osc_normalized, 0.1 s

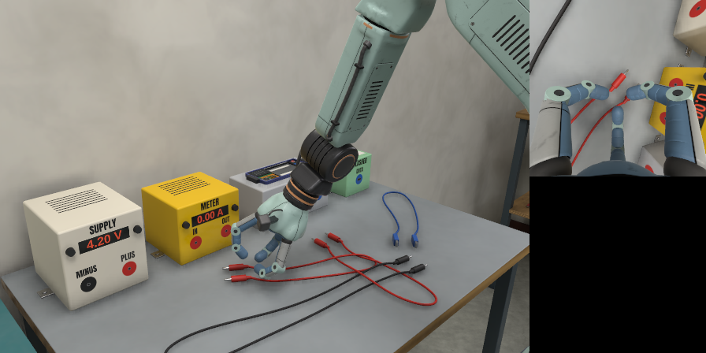R 504 121 37, 36 39 -85, 92 -28 26, 28, tips 0 -22 133, 19 11 133, -19 11 133. Base. Camera -104 636 514, 69 -62 -36, -67 -74 0

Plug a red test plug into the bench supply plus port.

[0.015, 0.016, -0.010, 0.001, 0.001, -0.028, 0.60, 0.000, 0.000, 0.000, 0.000, 0.000, 0.000, 0.000, 0.000, 0.000, 0.000, 0.000, 0.000]
